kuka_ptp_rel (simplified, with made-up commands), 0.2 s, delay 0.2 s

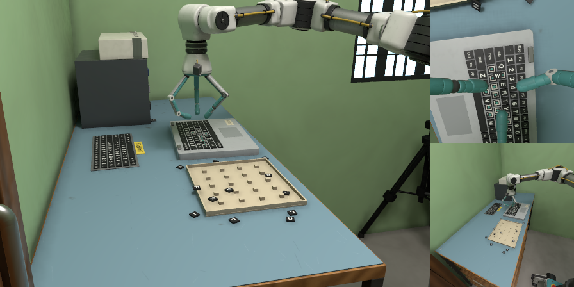R joints 115 59 -109 94 100 -86 71, 618 -408 77, 0 1 -100, 79 -62 0, 43, tips 0 -28 167, 24 14 167, -25 14 167. Torso joints 283. Base. Camera 796 733 415, -19 -93 -33, -98 20 0

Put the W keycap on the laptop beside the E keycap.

PTP_REL {A1 0.11, A2 0.04, A3 0.26, A4 0.05, A5 0.06, A6 -0.35, A7 0.07}
GRIP(43.7)
